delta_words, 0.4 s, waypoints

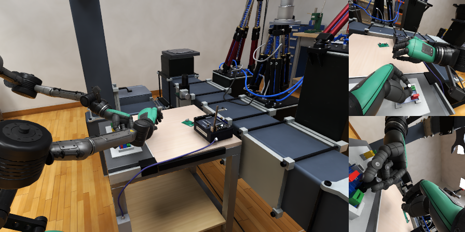R -92 406 805, 34 68 65, -29 -58 76, 3, tips 15 38 124, 21 56 125, 4 56 125, -12 56 122, -28 59 110. L -192 425 745, 26 64 -72, -92 -7 -40, 0, tips 15 -35 124, 16 -57 125, 7 -45 62, -10 -43 56, -22 -42 51. Base. Camera 1221, -1 42 91, 100 3 0

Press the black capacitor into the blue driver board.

R down 1 away 1 tipaway 0 close 1t500500500i500499500m500500500r500501500l500500500 L left 3 down 13 near 1 tipleft 1 close 1t499484495i504517494m500500500r500501501l500500500 B500500500
